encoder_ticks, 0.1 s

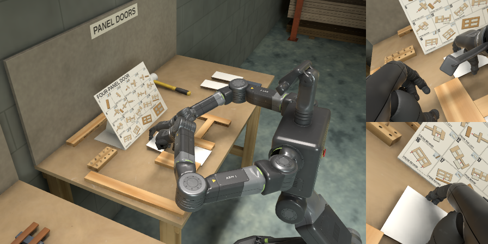R joints 90 15 -97 76 45 -64 76, 640 -17 21, 14 1 -99, 99 -1 14, 86, tips 15 -2 124, 23 99 126, 6 99 126, -10 43 56, -22 42 51. L joints 97 49 -85 113 66 -67 73, 514 125 135, 1 -29 -96, -100 1 -1, 17, tips 15 -24 124, 15 -69 125, 6 -43 74, -10 -41 66, -22 -39 59. Torso joints 270. Base. Camera -62 1194 1100, 36 -74 -57, -90 -44 1
3074,2216,940,2916,2558,1320,2916,86,15,-2,124,23,99,126,6,99,126,-10,43,56,-22,42,51,3146,2605,1085,3329,2799,1288,2882,17,15,-24,124,15,-69,125,6,-43,74,-10,-41,66,-22,-39,59,270,0,0,2048

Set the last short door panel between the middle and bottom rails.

3082,2219,925,2929,2559,1321,2934,71,15,13,125,24,92,127,6,92,126,-11,42,56,-21,41,51,3146,2605,1085,3329,2799,1288,2882,16,15,-24,124,15,-69,125,6,-43,74,-10,-41,66,-21,-39,59,270,0,0,2048
